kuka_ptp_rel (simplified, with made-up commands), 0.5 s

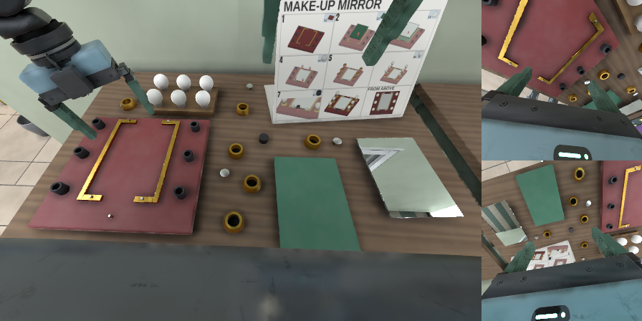R joints 155 25 -87 99 -57 102 -102, 424 -82 1116, 0 0 -100, 0 100 0, 110. L joints 132 59 -86 113 110 -93 83, 452 251 964, -8 -19 -98, 46 -88 13, 110. Torso joints 342. Base. Camera 204 2 1228, 52 2 -85, 4 -100 0

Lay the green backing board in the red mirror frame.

R: PTP_REL {A1 0.10, A2 -0.03, A3 0.07, A4 -0.10, A5 0.05, A6 0.11, A7 -0.01}
L: PTP_REL {A1 9.68, A2 -5.23, A3 -9.49, A4 -0.37, A5 -1.81, A6 -0.04, A7 3.78}
SET_torso({t1 -0.9})
